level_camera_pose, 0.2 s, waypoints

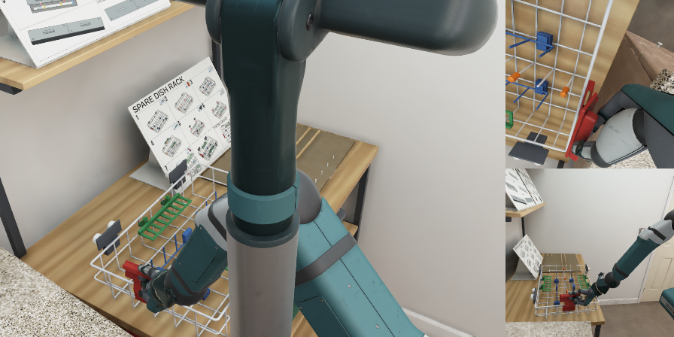R -233 825 759, -61 13 78, -5 98 -20, 1, tips 17 35 125, 16 57 125, 7 45 63. Base. Camera 998, 0 58 81, 100 0 0
R442706440439513578495598480001t500500500i500500500m500500500 B500500500

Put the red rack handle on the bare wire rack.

R443707442438509578494599484000t501513496i502488495
